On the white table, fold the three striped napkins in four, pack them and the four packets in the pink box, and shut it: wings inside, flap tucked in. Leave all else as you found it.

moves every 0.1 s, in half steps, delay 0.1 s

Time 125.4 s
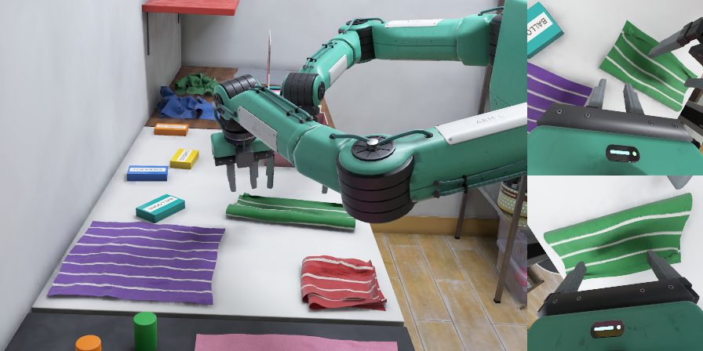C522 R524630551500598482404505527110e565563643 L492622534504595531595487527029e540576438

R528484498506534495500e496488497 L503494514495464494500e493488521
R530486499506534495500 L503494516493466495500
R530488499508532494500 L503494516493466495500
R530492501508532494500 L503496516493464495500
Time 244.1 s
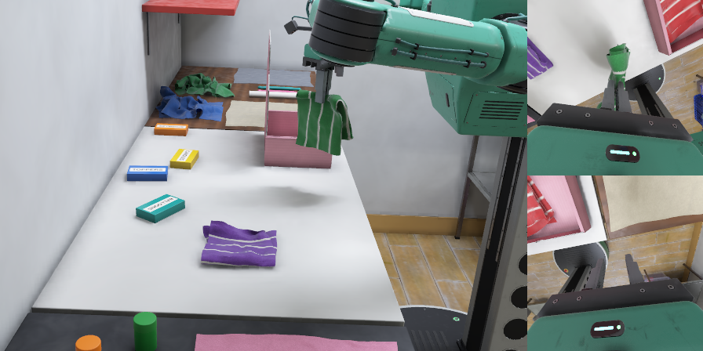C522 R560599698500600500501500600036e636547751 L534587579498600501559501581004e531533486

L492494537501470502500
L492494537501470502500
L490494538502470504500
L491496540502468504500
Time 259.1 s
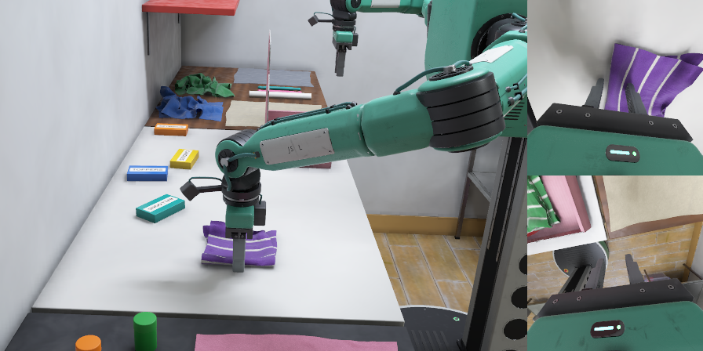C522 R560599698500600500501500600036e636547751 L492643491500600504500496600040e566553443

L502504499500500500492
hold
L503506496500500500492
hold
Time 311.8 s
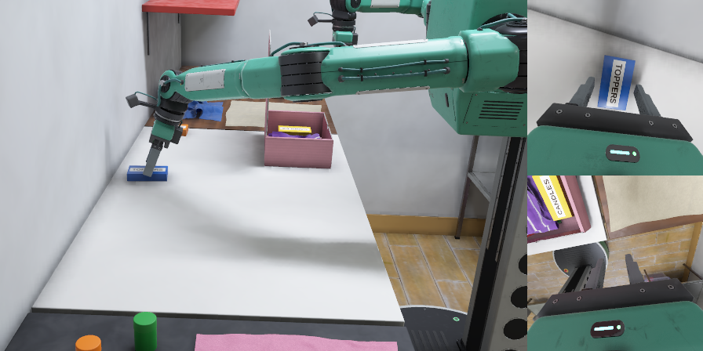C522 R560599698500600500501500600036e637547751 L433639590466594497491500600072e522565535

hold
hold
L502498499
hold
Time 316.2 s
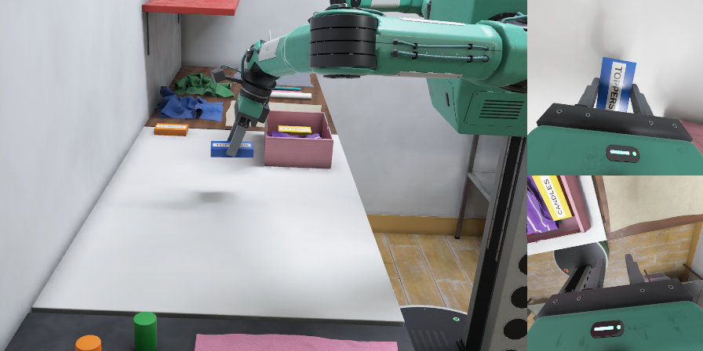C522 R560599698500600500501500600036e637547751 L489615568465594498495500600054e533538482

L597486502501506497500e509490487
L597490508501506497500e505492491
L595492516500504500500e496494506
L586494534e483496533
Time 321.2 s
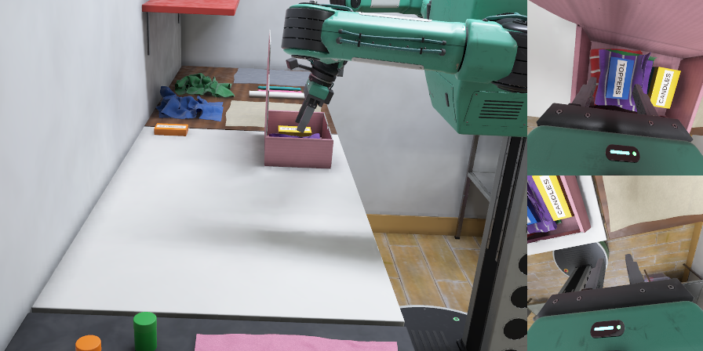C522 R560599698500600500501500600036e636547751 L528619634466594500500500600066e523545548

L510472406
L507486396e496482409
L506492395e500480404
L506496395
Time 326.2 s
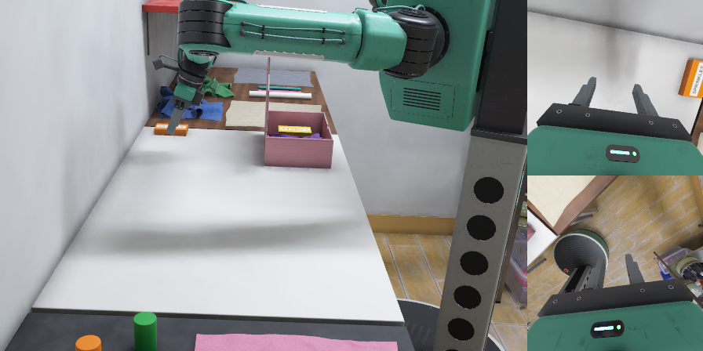C522 R593599731500600500545500589036e685547745 L443622624466594501502500600066e473543536

hold
L501500511500500500508
L501500524
L501502539
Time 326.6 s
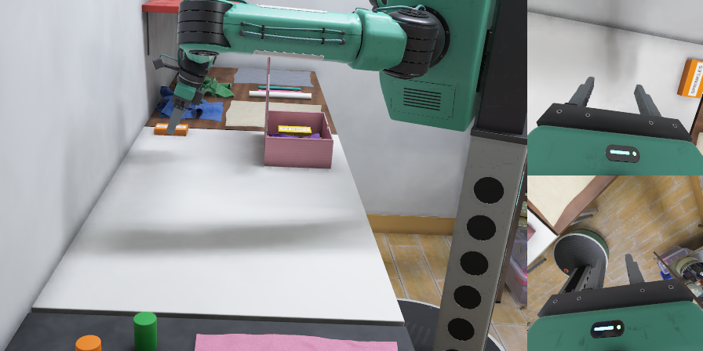C522 R593599731500600500545500589036e685547745 L443622627466594501502500600074e473543538

L500504549
L498506565500498500500
L497508577e497512581
L497510581503498501500e501510584
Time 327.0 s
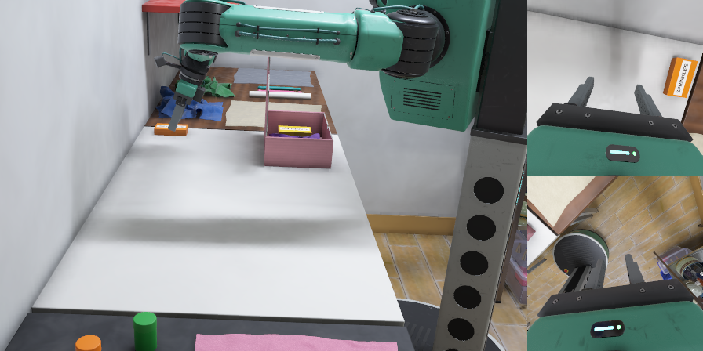C522 R593599731500600500545500589036e685547745 L443624638466594500501500600074e472545548

L497512580e505514582
L495512580e508522585
L493512581500498500500e513522587
L492514580e519522589
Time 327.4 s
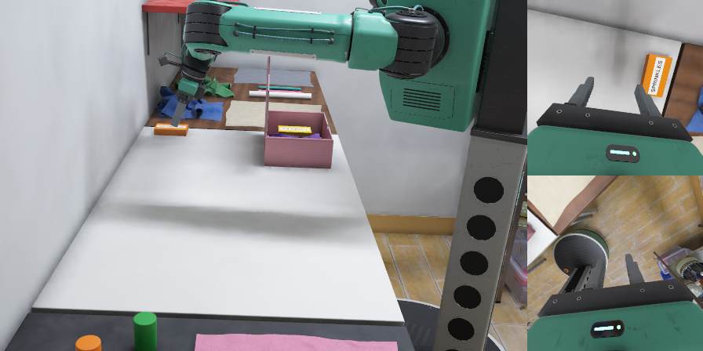C522 R593599731500600500545500589036e685547745 L442627659466594500499500600074e474549570

L491516578501500502500
L489512568
L488512553
L487508537
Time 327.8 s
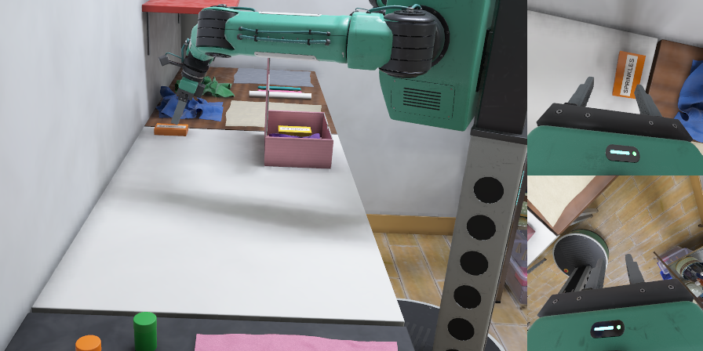C522 R593599731500600500545500589036e685547745 L439630673466594500499500600074e477553583

L493506526
L497502512
L499498503
hold
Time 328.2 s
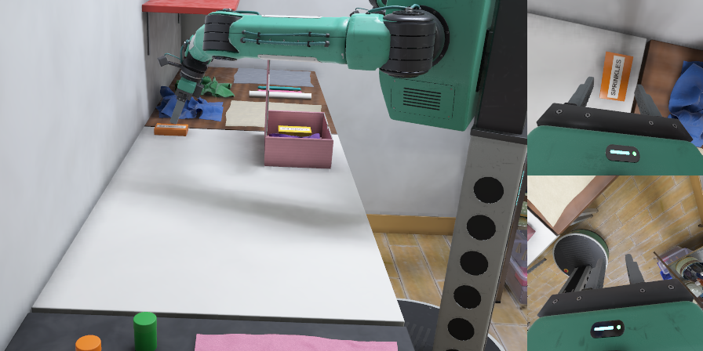C522 R593599731500600500545500589036e685547745 L438632678466594500499500600074e480556591

hold
L498504496
L495512498
L490520498
L490524498
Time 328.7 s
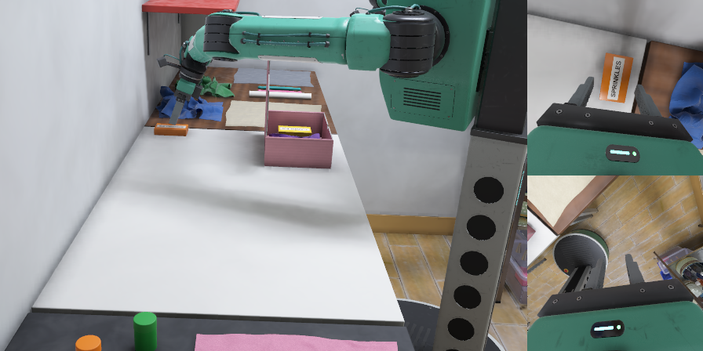C522 R593599731500600500545500589036e685547745 L437633678466594500499500600074e481557591

L490526498
L492526497
L495522498
L496516497e507508510
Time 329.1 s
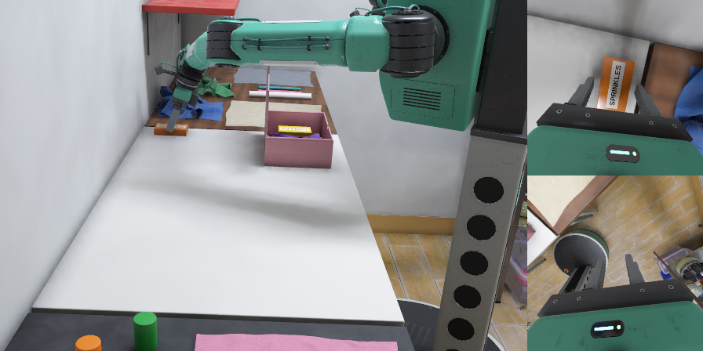C522 R593599731500600500545500589036e685547745 L435639678466594500499500600074e482561593

hold
hold
L501498497
hold
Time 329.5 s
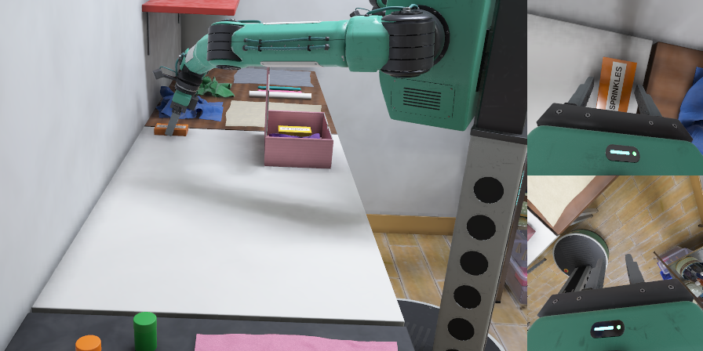C522 R593599731500600500545500589036e685547745 L434641678466594500499499600074e482561593

L501498497500500500497
hold
L501496497500500500497
hold
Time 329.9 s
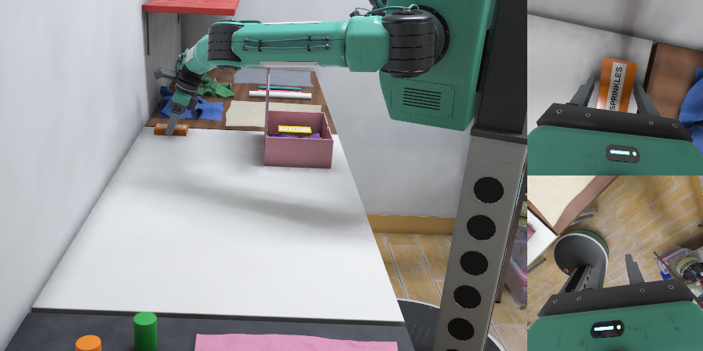C522 R593599731500600500545500589036e685547745 L434641678466594500499500600068e482562594

L501498497501500502497
hold
L501498497500500500497
hold
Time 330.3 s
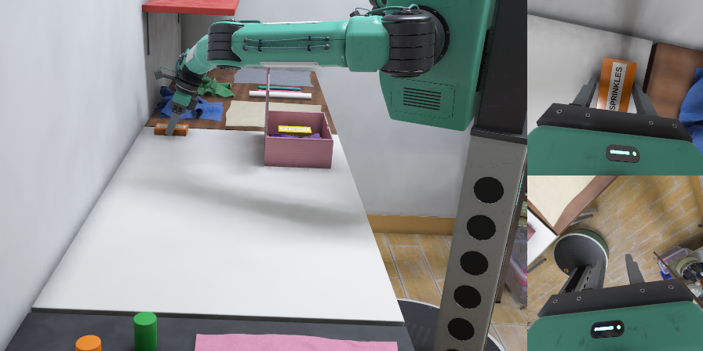C522 R593599731500600500545500589036e685547745 L434641678465594500499500600062e482562593

L502498499500500500497
hold
L501498497500500500497
hold
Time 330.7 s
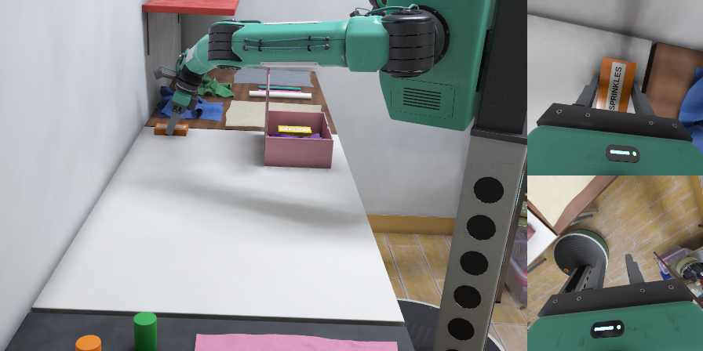C522 R593599731500600500545500589036e685547745 L434641678465594500499500600056e482562594

L503498496502500499497
hold
L501498497500500500497
hold
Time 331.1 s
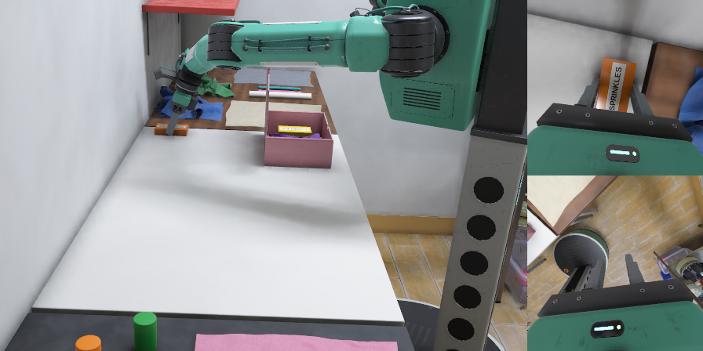C522 R593599731500600500545500589036e685547745 L434641678466594500499499600055e482562593

hold
L501498497500500500497
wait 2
L506486495
L511472490
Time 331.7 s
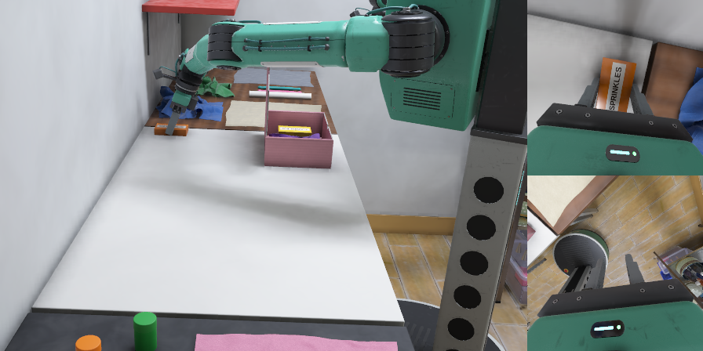C522 R593599731500600500545500589036e685547745 L435641678466594500499500600054e482561593

L515460480
L518456464
L521458443
Re495500503 L523462424e472460420
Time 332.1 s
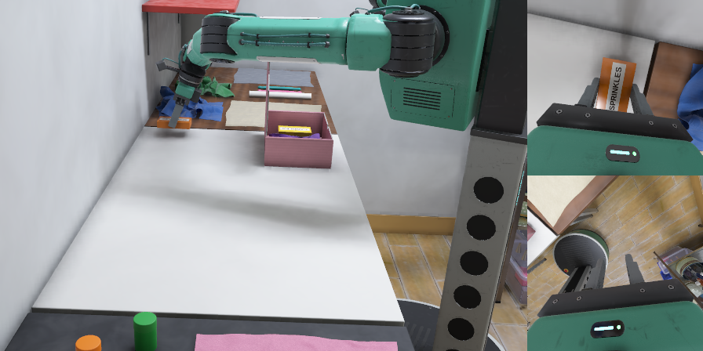C522 R593599731500600499545500589036e685547745 L438633673466594500499500600054e479557587

L521468412502502499500e473462413
L520474408500506500500
L517480407499510498500
L515480408499512498500
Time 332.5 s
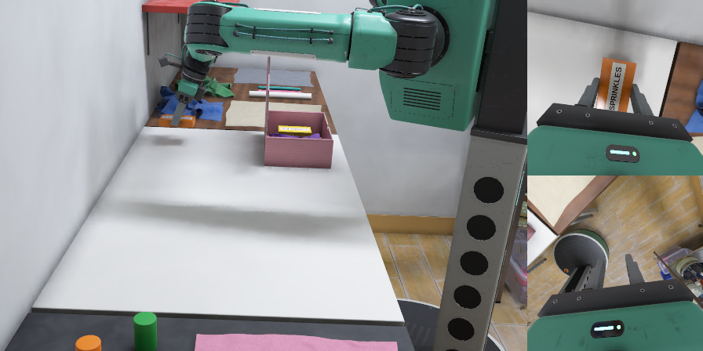C522 R593599731500600500545500589036e685547745 L442627655465594502503499600054e473549568

L515482408499512498500e496478409
L514484406500512500500
L513486409500512500500
L513486407499512498500
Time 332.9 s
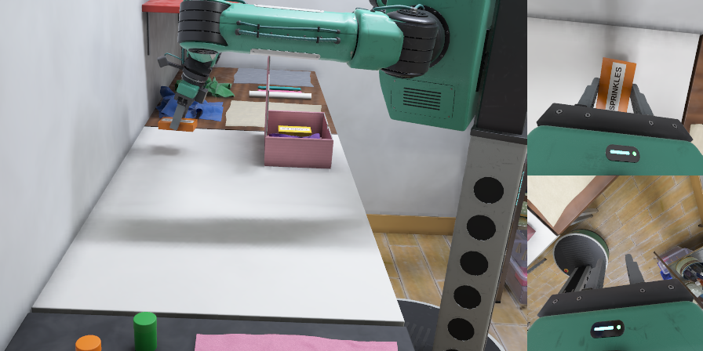C522 R593599731500600499545500589036e685547745 L445623635466594505512499599054e472544547

L515482408499514498500
L518480409500516500500e521486407
L519480411500518500500e527484409
L518476413500520500500
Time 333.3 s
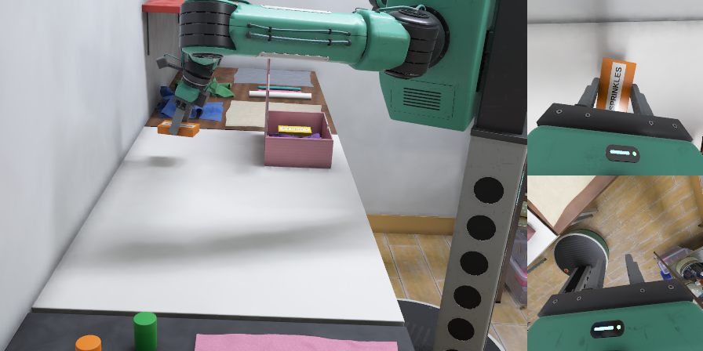C522 R593599731500600500545500589036e685547745 L448619614467594509525499597054e477541520

L520476413500522500500
L521476414500520500500
L519478424499518498500
L514482438497516499500
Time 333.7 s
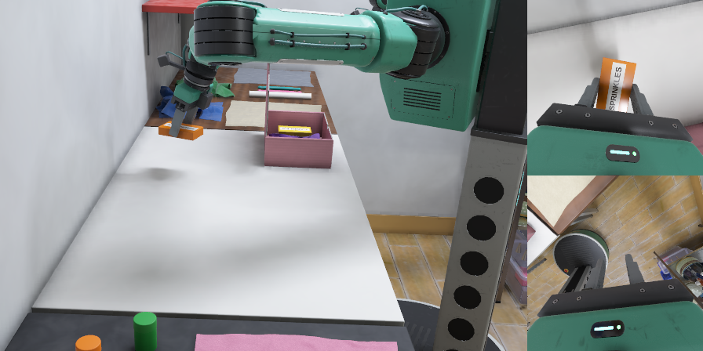C522 R593599731500600500545500589036e685547745 L452615596468594514539499592054e486541499

L511486454498510501500
L509490469500506500500
L505494482500504500500
hold
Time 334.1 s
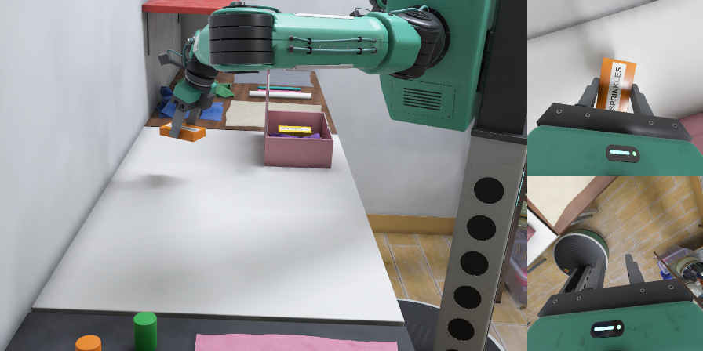C522 R593599731500600500545500589036e685547745 L454613589469594516545500589054e492542491

L502498499
hold
hold
hold
B499498502
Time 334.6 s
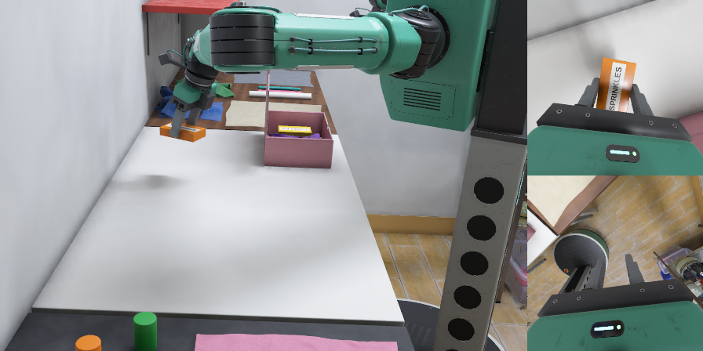C522 R593599731500600500545500589036e685547745 L454613589469594516545500589054e492542491

B494491509
B488481520
B482470531
B477461539
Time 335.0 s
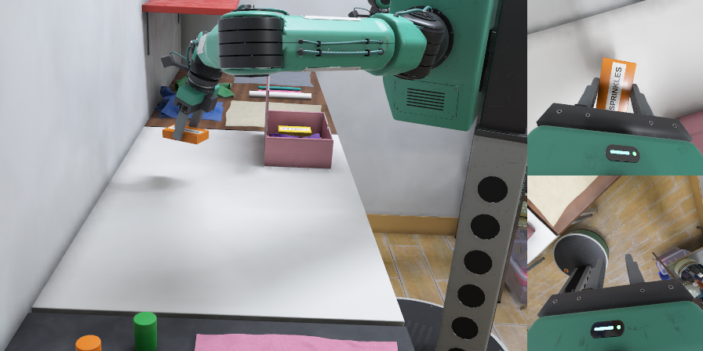C522 R592598732501600500541500591036e684547753 L459613585469594514541500591054e505542489

B473455546
B470449553
B469445557
B467443559
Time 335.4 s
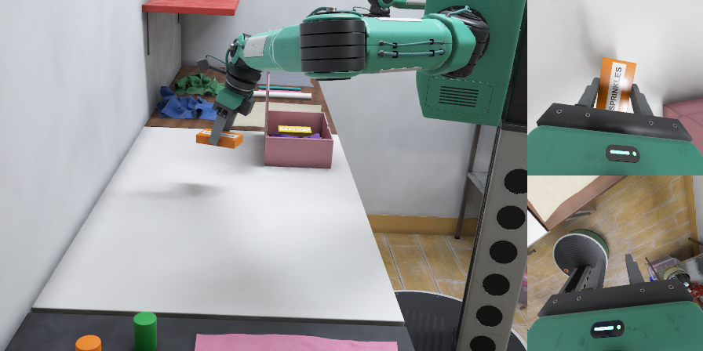C522 R593599741500600500528500596036e680547776 L483613576467594510528500596054e543542488

B467443558
B469446556
B471450552
B475456545
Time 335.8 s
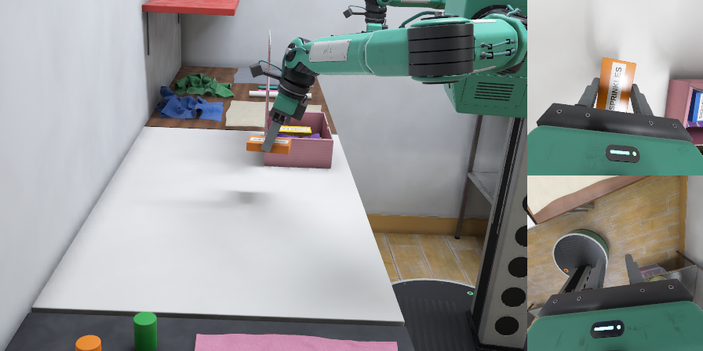C522 R592599750500600500513500599036e674547794 L508612570466594505513500599054e576542491

B479464537
B484473529
B489483518
B495493508
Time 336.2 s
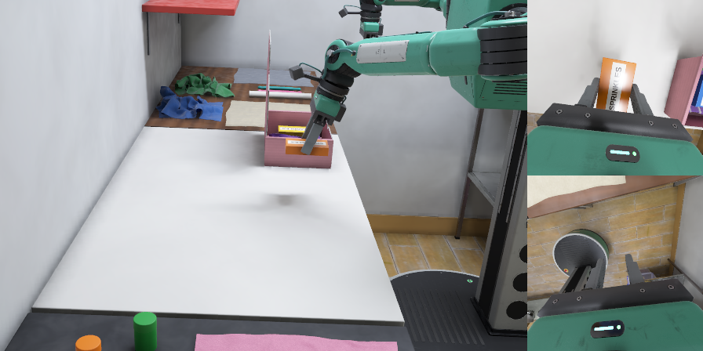C522 R590599757500600499501501600036e666547810 L527612569465594500501500600054e604542498

hold
hold
hold
hold
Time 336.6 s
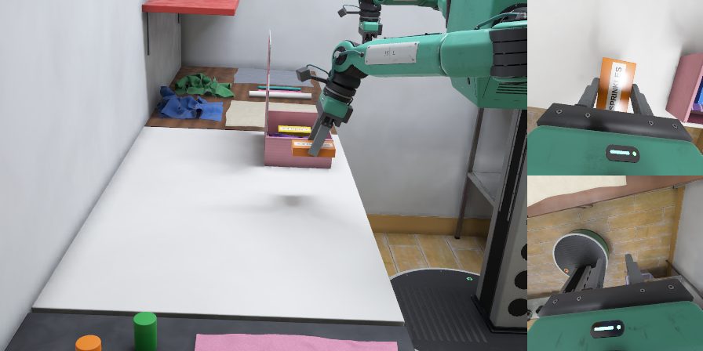C522 R589599757500600500500500600036e665547812 L529613567466594500500500600054e607542498

hold
hold
hold
L501498511
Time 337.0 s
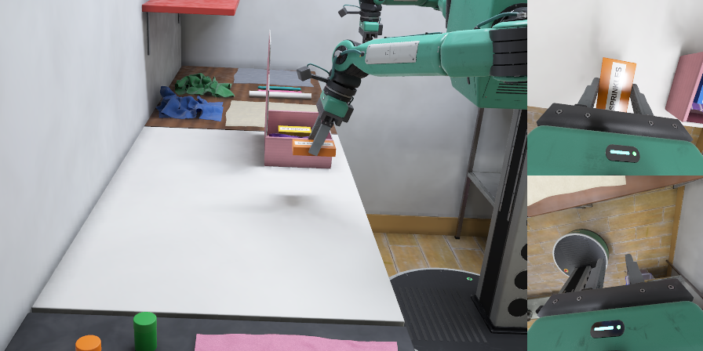C522 R590599757500600500500500600036e665547812 L530613568465594500500500600054e607542498

L502498526
L503498543
L502496555
L502496568
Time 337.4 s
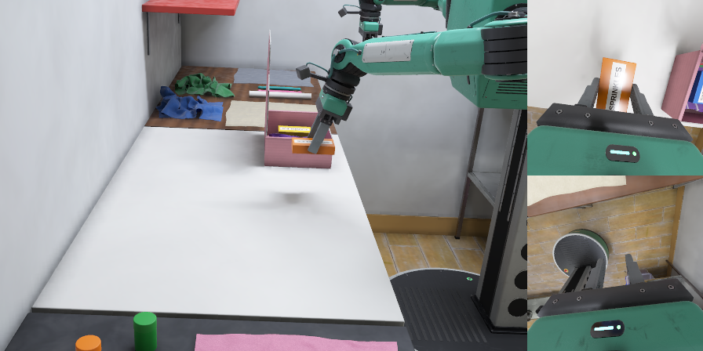C522 R590599757500600500500500600036e665547812 L530613573466594500500500600054e603541500

L501498580e436488542
L502498586e432484551
L503498588
L502498586
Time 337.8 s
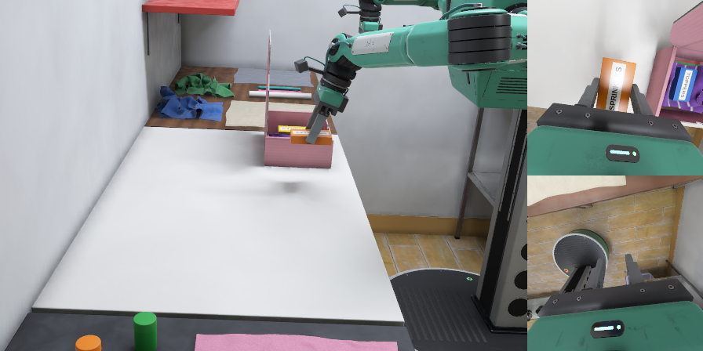C522 R589599757500600500500500600036e665547812 L530612590465594500500500600054e590539509

L501498584
L499500585e439494566
L498500583e441494571
L496502584e445498574
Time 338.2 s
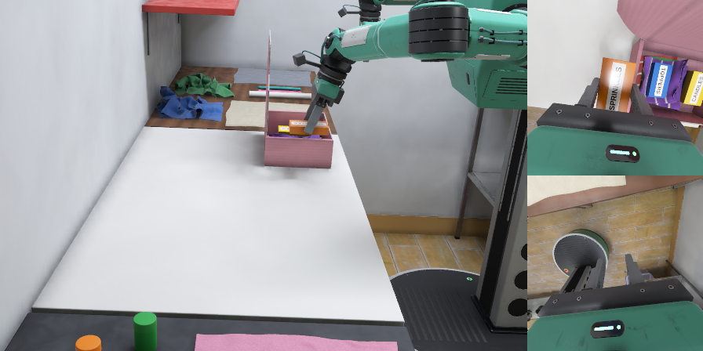C522 R589599757500600500500500600036e665547812 L529613608466594500500500600054e576538523

L496504584
L495506585
L495510580
L495518567e465510566
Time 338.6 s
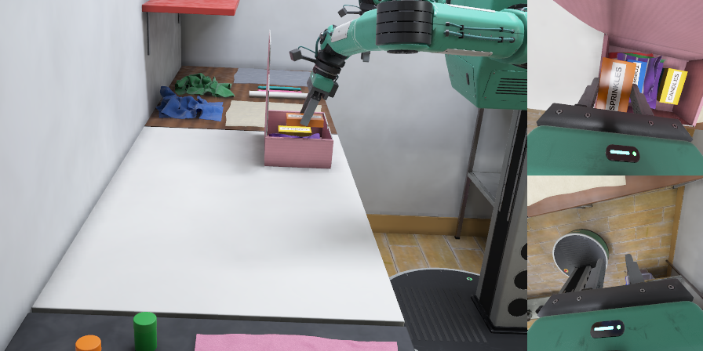C522 R590599757500600500500500600036e665547812 L528614627466594500500500600054e565539539

L497522553
L498522537
L500518522
L501508511
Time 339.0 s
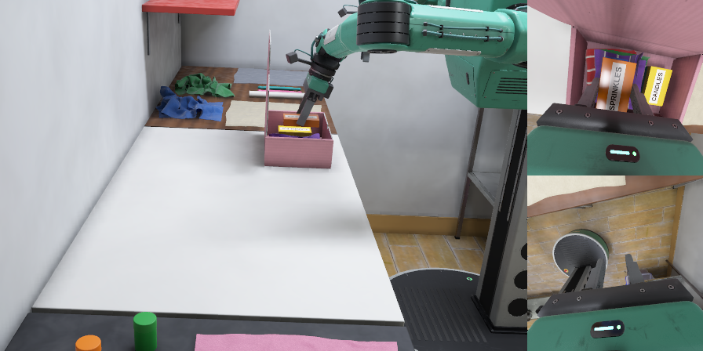C522 R590599758500600500500500600036e665547812 L527619640466594500500500600054e559542552

hold
hold
L503498496
hold
hold
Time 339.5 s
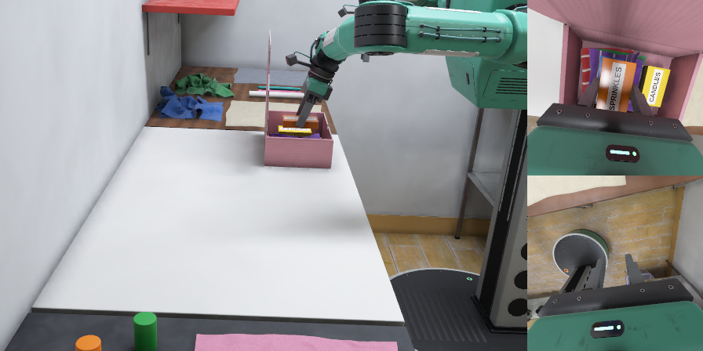C522 R590599757500600500500500600036e665547812 L527620641465594500500500600054e559542553

hold
L503498496
hold
L501498497
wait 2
L499506498
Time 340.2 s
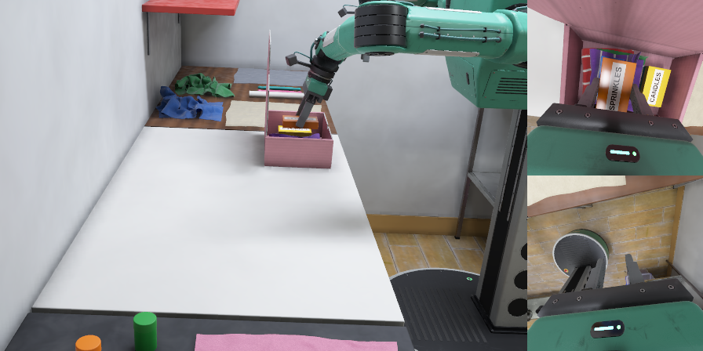C522 R590599757500600500500500600036e665547812 L527620641466594500500500600054e559542552

L496514495
L491522495
L489526496500502500500
L491530500
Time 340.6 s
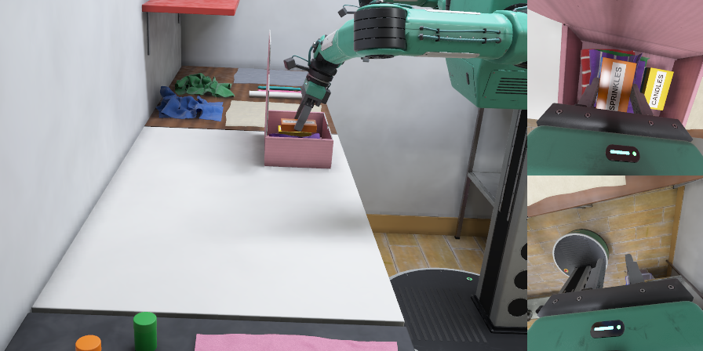C522 R590599757500600500500500600036e665547812 L525624640466594500500500600054e558546553

L493530504
L495524512e493512517
Re496498500 L497516521e491508527
L501506529e490506529
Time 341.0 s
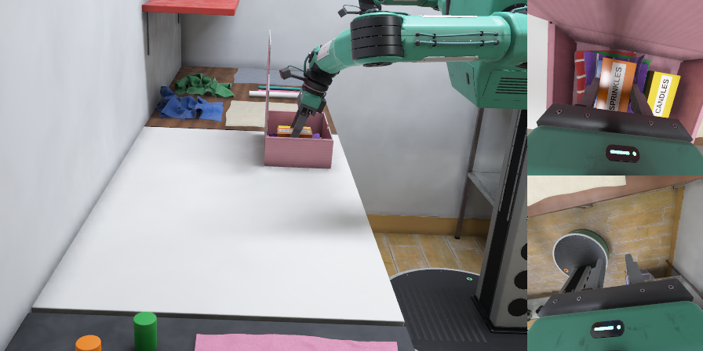C522 R589599757500600500500500600036e665546812 L523630642466594500501500600054e557548556

L502502532e490506534
L501496535
L502496532
L502496526
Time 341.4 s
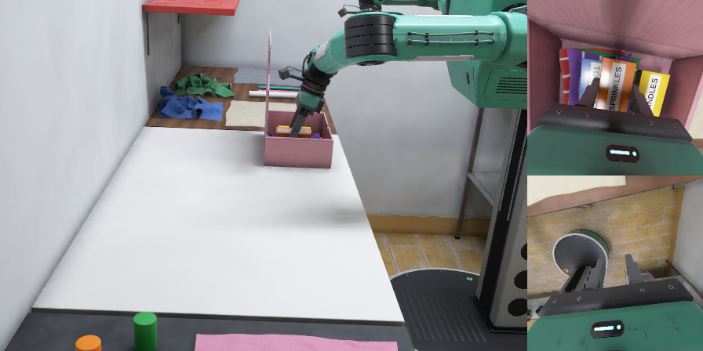C522 R590599758500600500500500600036e665547812 L523631649466594500501500600054e555549562

L502496519
L503498510
hold
hold
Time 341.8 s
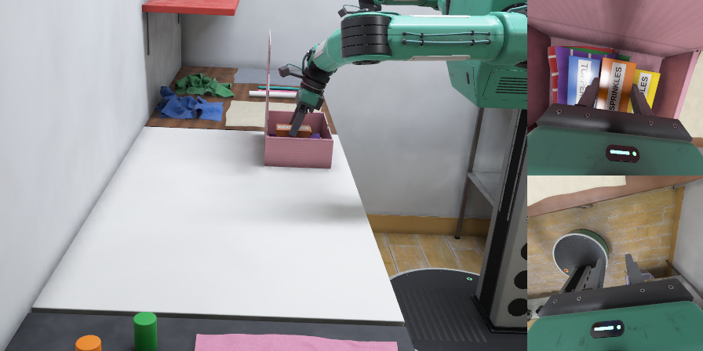C522 R590599757500600500500500600036e665547812 L523630654466594500501500600054e554550566

L503498496500500500510
hold
hold
hold
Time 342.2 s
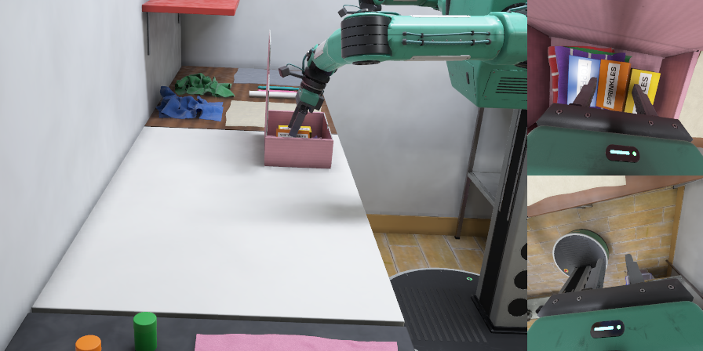C522 R590599757500600500500500600036e665547812 L523630653466594500501500600064e554550566

hold
hold
R494496492499496503500 L502490499
R484496486497492504500 L504482498
R474494479494486505500 L505472497
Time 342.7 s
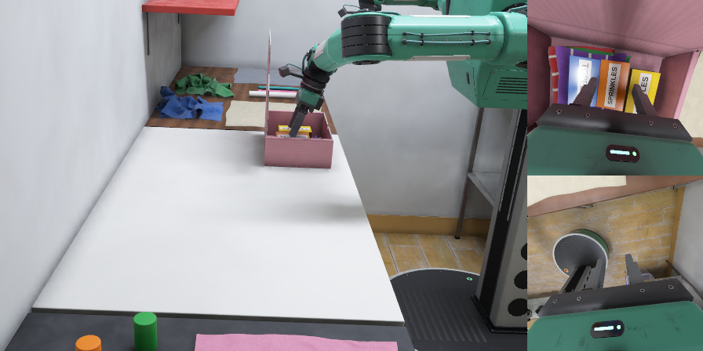C522 R589599757500600499499501600036e665547812 L523630653466594500501500600064e554550566

R465492475493482508500 L507464496
R453490467490476512500 L511454495e503472492
R445490460488472512500 L514450491e505468487
R441490456488470512500 L514448484e506470481
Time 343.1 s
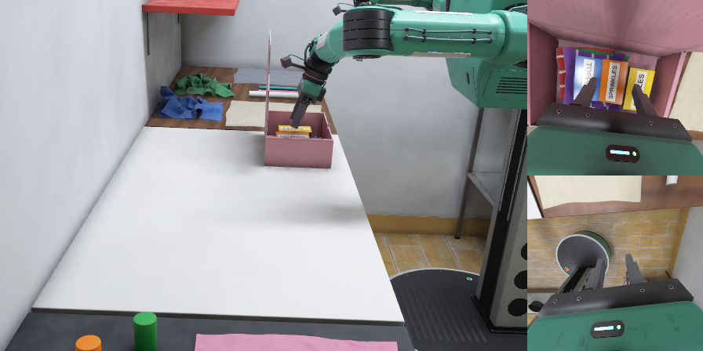C522 R581598752495600493485506599036e658548812 L525623653466594500501500600064e555545564

R441490456488470512500 L515450475e509472473
R444488458488472512500 L514452469e512470470
R449490460488472512500 L513454467501498497500
R454490465490476512500 L510456466509490491500
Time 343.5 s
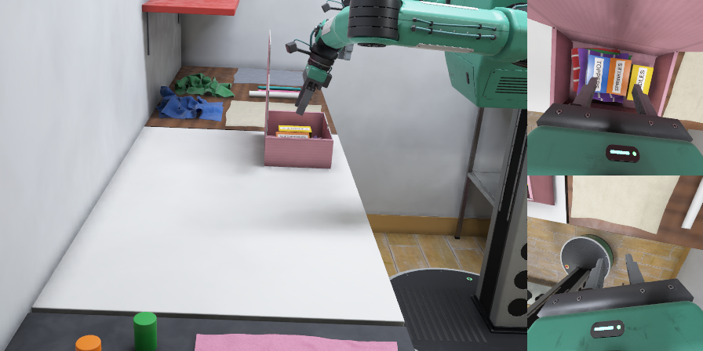C522 R568596743489598483463512592036e646549812 L527612648466594500501500600064e557539558

R460490468492480511500 L508460465515482486500
R463492469493482508500 L503462461518480482500
R464492471493482508500 L504462458519480480500
R467492474493482508500 L505466455519480480500
